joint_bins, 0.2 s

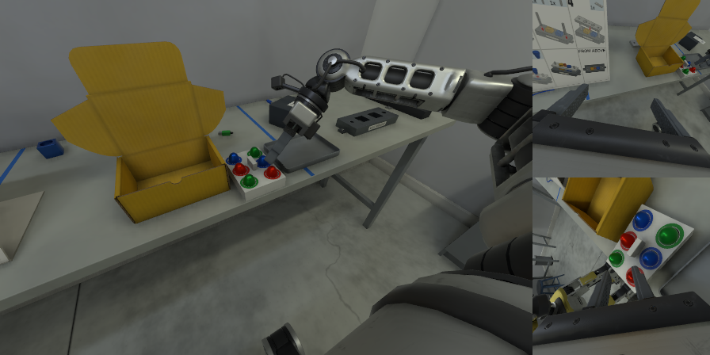R joints 98 70 -94 102 -50 71 -20, 423 -218 82, -1 66 -75, 73 -51 -45, 36. L joints -26 61 85 138 -68 91 6, 284 336 218, 72 -38 -58, -45 -89 2, 110. Torso joints 257. Base. Head -28 42. Camera 114 -39 337, 66 -35 -67, -47 -88 0

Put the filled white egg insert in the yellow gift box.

124 128 134 128 126 130 49 85 128 129 128 128 128 128 128 255 127 128 128 128 128 128
